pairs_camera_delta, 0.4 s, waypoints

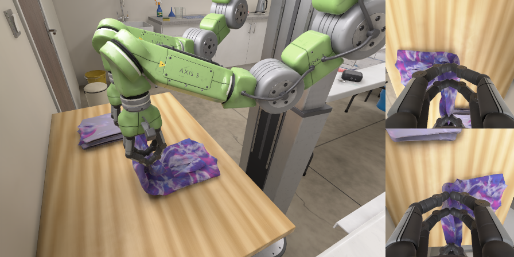R -187 -7 652, 2 82 58, 89 -28 35, 0, tips 19 -7 144, 18 7 144, -18 7 143, -18 -7 143. L -116 72 537, 2 82 58, -90 28 -35, 0, tips 18 7 144, 18 -3 142, -18 -5 143, -18 5 143. Base. Camera 518, 1 -82 -57

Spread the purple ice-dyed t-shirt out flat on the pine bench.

R: position x=+8 y=-5 z=+1 rotation rx=-0.2 ry=-0.3 rz=+0.4 thumb thumb_x=+0 thumb_y=+21 thumb_z=-12 index index_x=+0 index_y=-31 index_z=-20 middle middle_x=+0 middle_y=-30 middle_z=-19 ring ring_x=+0 ring_y=+30 ring_z=-19 | L: position x=+8 y=-5 z=+1 rotation rx=-0.2 ry=-0.3 rz=+0.4 thumb thumb_x=+0 thumb_y=-22 thumb_z=-13 index index_x=+0 index_y=+27 index_z=-18 middle middle_x=+0 middle_y=+29 middle_z=-19 ring ring_x=+0 ring_y=-30 ring_z=-20 | base forward=-3 left=+0 turn_left=+0.0
